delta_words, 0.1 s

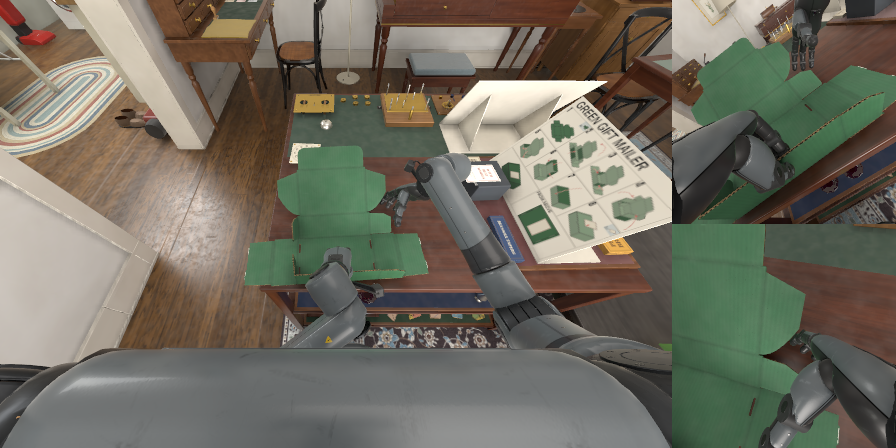R 161 594 402, -49 71 -50, -1 57 82, 96, tips 17 -36 107, 32 130 106, 6 131 107, -20 131 104. L 24 613 226, 9 100 -4, 0 -4 -100, 0, tips 17 -37 122, 24 -51 124, 6 -50 123, -13 -49 120. Base. Head 0 58. Camera 1468, 0 85 53, 100 0 0

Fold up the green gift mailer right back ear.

R left 21 down 6 near 11 ccw 1 tipright 1t500500500i500500500m500500500r500500500 L down 11 near 2 tipnear 1t504475489i499515493m500504498r500502499 B500500500 E500500
